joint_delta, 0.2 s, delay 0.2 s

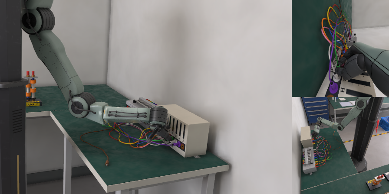R joints 71 28 70 59 -97 -144, 455 -480 53, 67 -28 -69, 42 90 4, 0, tips 21 46 147, 23 70 151, 9 54 76, -13 52 67. Torso joints 640. Base. Camera -918 -1265 663, 80 54 -26, 58 -81 8

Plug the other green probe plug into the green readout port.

R492519466499521488500t503529487i504466484m500500499r500500500 B500500500
